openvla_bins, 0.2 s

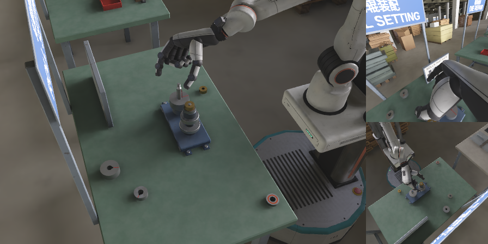R -32 -147 1224, -37 91 17, -83 -41 38, 60, tips 21 10 177, 21 122 178, 9 61 105, -14 57 94, -30 56 84. Base. Camera 1111, -2 -66 -76

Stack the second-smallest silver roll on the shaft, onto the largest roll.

125 136 118 128 134 135 113 128 128 128 128 128 128 128 128 128 128 128 128 128 128 128 128 128 128
